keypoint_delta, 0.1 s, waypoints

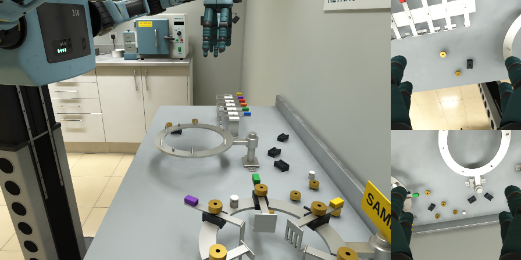R 56 66 712, 0 100 0, 22 0 98, 112, tips 19 -66 131, 19 66 131, -19 66 131, -19 -66 131. L 68 128 1068, 0 100 0, -22 0 -98, 112, tips 19 66 131, 19 -66 131, -19 -66 131, -19 66 131. Base. Camera 452, 0 39 92, 100 0 0

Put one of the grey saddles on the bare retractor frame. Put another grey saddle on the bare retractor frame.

R500501500500499500500499500 L500500500 B569478537
